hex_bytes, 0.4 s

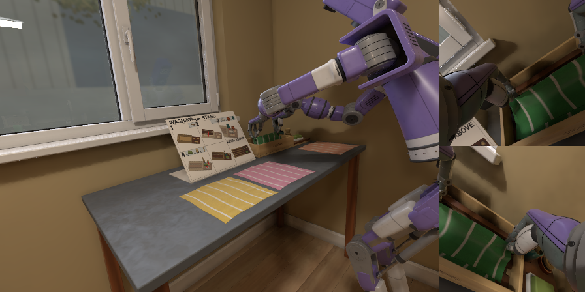R 345 221 1342, -10 98 14, -60 -17 78, 0, tips 14 37 124, 22 48 125, 3 46 124, -13 47 121. L 196 222 1228, -11 99 14, 60 17 -78, 0, tips 11 -48 121, 22 -47 124, 4 -58 126, -12 -48 122. Base. Camera 329, -2 21 98, 100 8 0

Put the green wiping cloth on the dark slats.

7FF8308457E3801800FE78008008008008008008008008008008008008047CE84281C8017FFFFF800800800800800800800800800800800800800800800
